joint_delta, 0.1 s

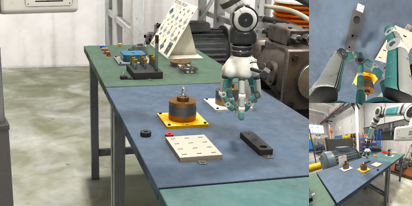R joints 26 64 84 0 32 -160, 591 -256 111, 1 0 -100, -69 72 -1, 22, tips 0 -20 146, 89 -29 145, 11 15 146, -11 15 147, -89 -29 145. Torso joints 913. Base. Camera -222 -1446 542, 40 87 -29, 91 -41 2

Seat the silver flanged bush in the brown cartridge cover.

R461448586502469537485t500510495i501500500m495493496r505492495l500500500
